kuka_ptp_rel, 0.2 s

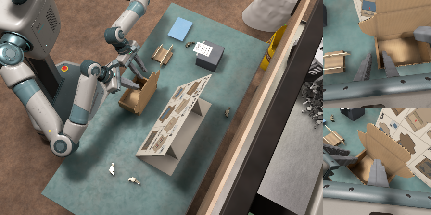R joints 58 39 -47 136 -131 99 51, 592 -145 144, 63 24 -74, 36 -93 0, 0. L joints 76 15 -76 117 -128 101 79, 589 -38 90, 48 -12 -87, -24 -97 0, 32. Torso joints 611. Base. Camera 887 -830 1539, -10 40 -91, 97 25 1

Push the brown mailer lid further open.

R: GRIP(0.2)
L: PTP_REL {A1 -1.72, A2 0.37, A3 -1.42, A4 -0.31, A5 -2.15, A6 -1.61, A7 -0.59}
